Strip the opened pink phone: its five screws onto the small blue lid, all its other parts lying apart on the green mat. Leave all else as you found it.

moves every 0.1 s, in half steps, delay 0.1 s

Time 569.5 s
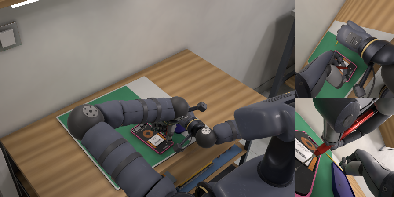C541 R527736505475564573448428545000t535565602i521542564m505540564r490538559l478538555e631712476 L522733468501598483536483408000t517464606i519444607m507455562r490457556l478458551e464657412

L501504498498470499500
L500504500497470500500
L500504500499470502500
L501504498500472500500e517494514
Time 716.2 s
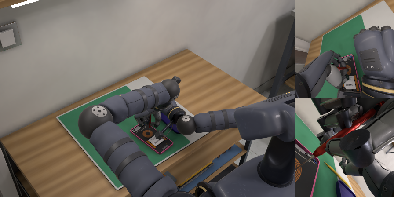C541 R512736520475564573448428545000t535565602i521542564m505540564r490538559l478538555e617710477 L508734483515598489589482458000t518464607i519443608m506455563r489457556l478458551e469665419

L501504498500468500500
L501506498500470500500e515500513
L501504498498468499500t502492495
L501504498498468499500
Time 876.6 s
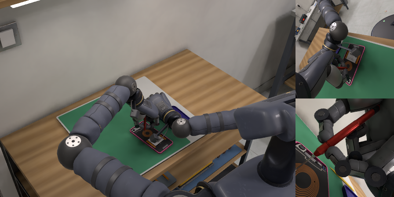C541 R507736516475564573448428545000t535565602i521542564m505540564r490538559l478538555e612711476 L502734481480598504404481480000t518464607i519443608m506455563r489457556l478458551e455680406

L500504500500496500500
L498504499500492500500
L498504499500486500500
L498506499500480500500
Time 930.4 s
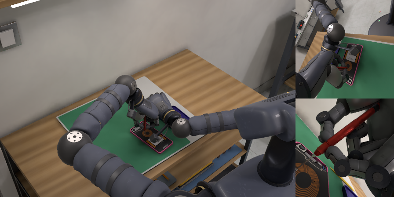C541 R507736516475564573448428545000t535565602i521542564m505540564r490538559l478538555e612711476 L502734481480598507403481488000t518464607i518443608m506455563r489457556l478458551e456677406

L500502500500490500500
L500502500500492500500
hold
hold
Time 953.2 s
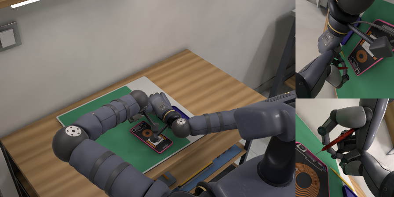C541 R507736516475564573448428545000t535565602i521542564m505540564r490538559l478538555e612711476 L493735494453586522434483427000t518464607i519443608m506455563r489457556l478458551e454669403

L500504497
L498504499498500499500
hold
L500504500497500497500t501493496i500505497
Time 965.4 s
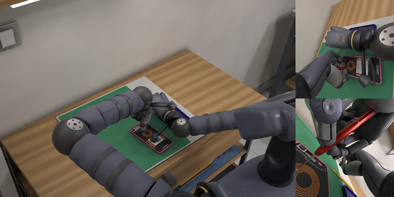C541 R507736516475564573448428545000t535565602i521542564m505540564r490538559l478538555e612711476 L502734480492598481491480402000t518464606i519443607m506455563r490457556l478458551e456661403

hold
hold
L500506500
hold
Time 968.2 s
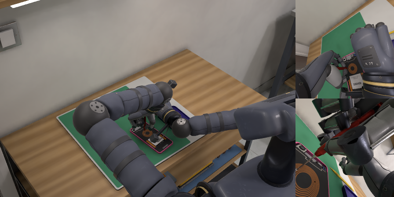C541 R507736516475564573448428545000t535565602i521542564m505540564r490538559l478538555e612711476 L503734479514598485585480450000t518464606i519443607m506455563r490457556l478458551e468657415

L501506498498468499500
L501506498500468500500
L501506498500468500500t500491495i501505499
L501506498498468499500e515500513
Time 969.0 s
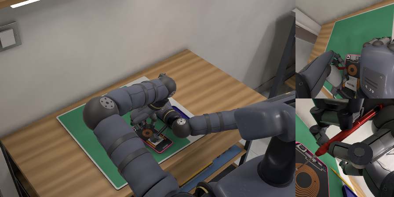C541 R507736516475564573448428545000t535565602i521542564m505540564r490538559l478538555e612711476 L503734479519598493598480495000t517464606i519443609m506454563r490457556l478458551e473658420

L501506498498468499500
L500506500498468499500
L501506498500474500500
L501506498500484500500
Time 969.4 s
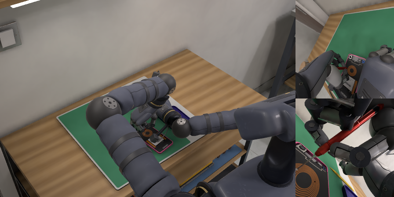C541 R507736516475564573448428545000t535565602i521542564m505540564r490538559l478538555e612711476 L503734479521598497596480518000t517464606i519443609m506454563r490457556l478458551e475659422

L500506500498492499500
hold
hold
hold
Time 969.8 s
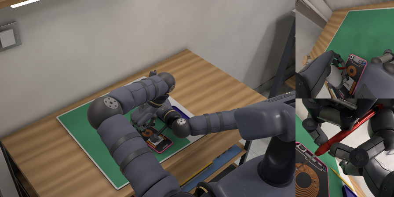C541 R507736516475564573448428545000t535565602i521542564m505540564r490538559l478538555e612711476 L503734479521598499595480525000t517464606i519443609m506454563r490457556l478458551e475660422

hold
L501502498
L500498500500502500500
L500496500500514500500i501506497
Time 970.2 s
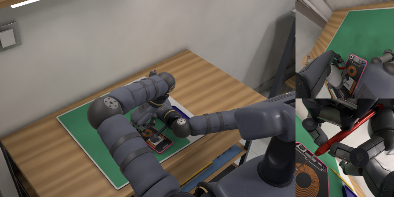C541 R507736516475564573448428545000t535565602i521542564m505540564r490538559l478538555e612711476 L503734479521598499595480525000t517464606i519443609m506454563r490457556l478458551e475660422

L500494500500530500500
L500494500500552500500e489486488
L499496502500570500500
L499496502500584500500
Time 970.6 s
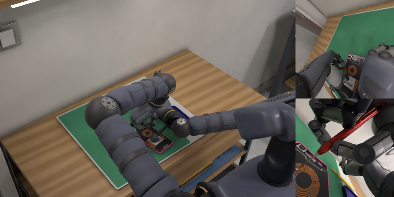C541 R507736516475564573448428545000t535565602i521542564m505540564r490538559l478538555e612711476 L503733479520598494598480503000t517464606i519443609m506454563r490457556l478458551e473658420

L499498502500594500500e466490466
L499500502500598500500
L500500500500598500500
L500500500500598500500e459506458
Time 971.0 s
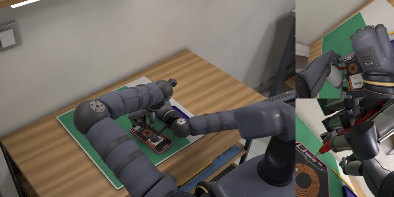C541 R507736516475564573448428545000t535565602i521542564m505540564r490538559l478538555e612711476 L503733479512598482578480441000t517464606i519443609m506454563r490457556l478458551e466656414

L500500503501598498500
L500498503501598498500e467516465
L500498500500598500500
L500500500500596500500
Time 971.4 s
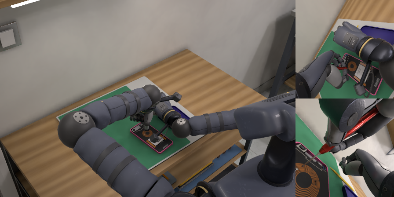C541 R507736516475564573448428545000t535565602i521542564m505540564r490538559l478538555e612711476 L502733479497598479517480404000t517464606i519443609m506454563r490457556l478458551e458659405

L502502501500594500500t501492496i501506496e483526486
L502500501500594500500
L502498501501594498500
L500502500501596498500
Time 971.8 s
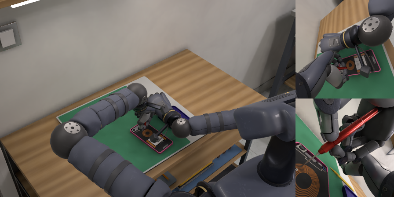C541 R507736516475564573448428545000t535565602i521542564m505540564r490538559l478538555e612711476 L502733480484598486450479416000t518464606i519443608m506454563r490457556l478458551e454665402

L500502500500598500500e507538519
L503502500502590501500
L504502501502578501500
L501502498500558500500e516514524
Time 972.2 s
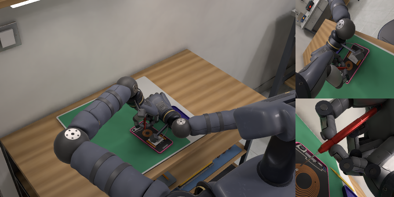C541 R507736516475564573448428545000t535565602i521542564m505540564r490538559l478538555e612711476 L502733481479598500407480468000t518464607i519443608m506454563r490457556l478458551e455673405

L501502498500540500500
hold
L500502500
L499500502500494500500
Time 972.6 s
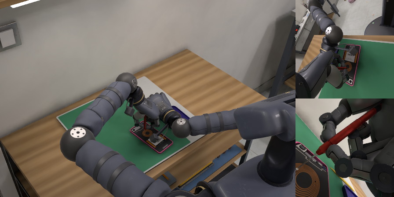C541 R507736516475564573448428545000t535565602i521542564m505540564r490538559l478538555e612711476 L503733481480598507402480498000t518464607i519443608m506455563r490457556l478458551e458675409

L500502500500490500500
L500502500500488500500
L500500500500488500500
L500502500500488500500
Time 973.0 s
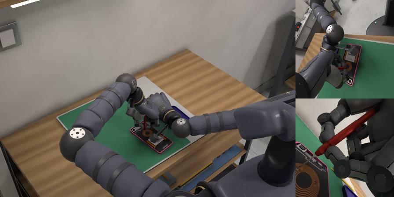C541 R507736516475564573448428545000t535565602i521542564m505540564r490538559l478538555e612711476 L502734481480598505402480492000t518464607i519443608m506455563r490457556l478458551e457675408

L500502500500486500500
L498502499500486500500
L498502499500490500500
L500502500500494500500
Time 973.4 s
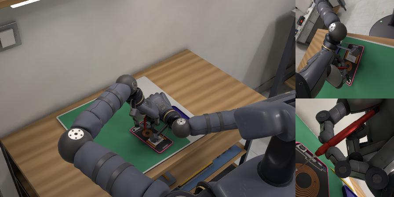C541 R507736516475564573448428545000t535565602i521542564m505540564r490538559l478538555e612711476 L502734481479598503404480483000t518464607i519443608m506455563r490457556l478458551e456675407

hold
hold
hold
hold
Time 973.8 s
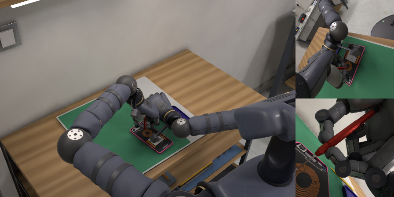C541 R507736516475564573448428545000t535565602i521542564m505540564r490538559l478538555e612711476 L502734481479598503404480480000t518464607i519443608m506455563r490457556l478458551e456675407

hold
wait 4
L500504500500496500500e500494500
L500504500500490500500e500492500
L498504499500484500500
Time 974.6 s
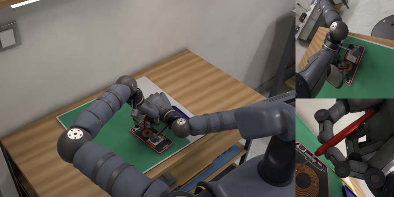C541 R507736516475564573448428545000t535565602i521542564m505540564r490538559l478538555e612711476 L502734481479598502405480478000t518464607i519443608m506455563r490457556l478458551e456674407

L498506499500480500500
L499506502500476500500
L497506500500470500500
L498504499500468500500
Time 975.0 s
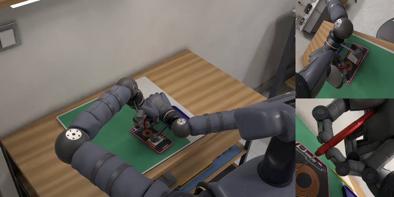C541 R507736516475564573448428545000t535565602i521542564m505540564r490538559l478538555e612711476 L502734481479598499409480462000t518464606i519443608m506455563r490457556l478458551e455673405

L497504500500468500500
L499506502500470500500e496484492
L500504500500470500500
L498504499499468502500
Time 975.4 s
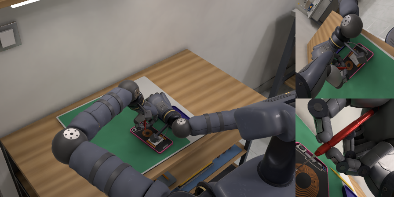C541 R507736516475564573448428545000t535565602i521542564m505540564r490538559l478538555e612711476 L502734480480598494421481442000t518464606i519443608m506455563r490457556l478458551e454670403

L497506500500468500500
L498504499500470500500
L498504499500470500500
L500506500500468500500
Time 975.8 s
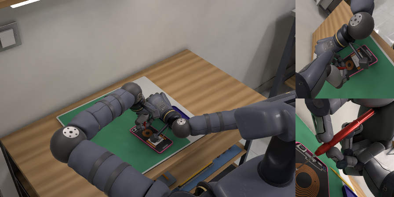C541 R507736516475564573448428545000t535565602i521542564m505540564r490538559l478538555e612711476 L502734480482598490436480426000t518464606i519443608m506455563r490457556l478458551e453668402

L500504500500468500500e504484501
L498504499497468500500
L500504500498468499500
L500504500500470500500
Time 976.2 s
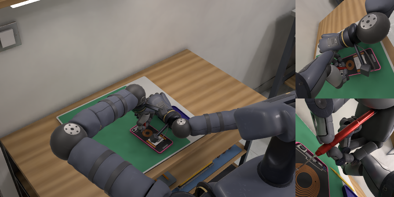C541 R507736516475564573448428545000t535565602i521542564m505540564r490538559l478538555e612711476 L502734480485598485456480413000t518464606i519443608m506455563r490457556l478458551e454664402

L498504499500470500500
L500504500499468502500
L500504500499468502500e509484508
L500504500500468500500
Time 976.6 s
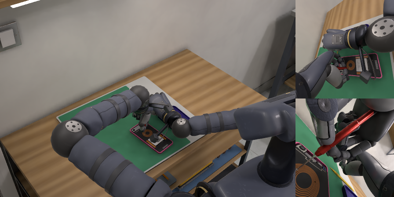C541 R507736516475564573448428545000t535565602i521542564m505540564r490538559l478538555e612711476 L502734480489598482477480405000t518464606i519443608m506455563r490457556l478458551e455663402

L498504499500470500500
L500504500500476500500
L500504500499484502500
L500504500499492502500
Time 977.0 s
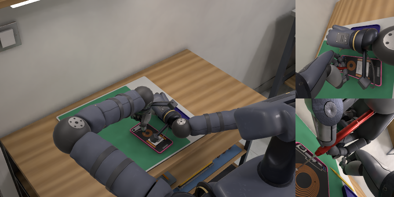C541 R507736516475564573448428545000t535565602i521542564m505540564r490538559l478538555e612711476 L502734480493598480496480402000t518464606i519443608m506455563r490457556l478458551e456660403

hold
hold
hold
L500500500
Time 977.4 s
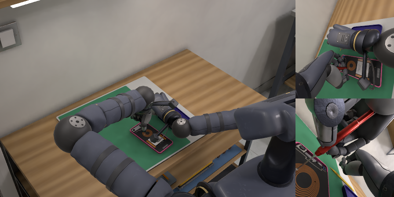C541 R507736516475564573448428545000t535565602i521542564m505540564r490538559l478538555e612711476 L502734480493598480499480402000t518464606i519443608m506455563r490457556l478458551e457660404

L500498500500502500500
L502496501502514501500
L503494500502532501500
L503494500500552500500
